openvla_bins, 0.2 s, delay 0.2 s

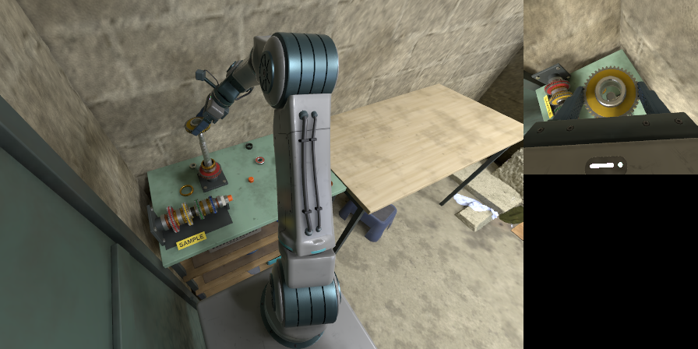R -217 -173 746, -71 48 51, -3 -75 66, 80. Camera 747, 0 -66 -75

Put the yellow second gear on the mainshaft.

128 149 152 128 128 128 162
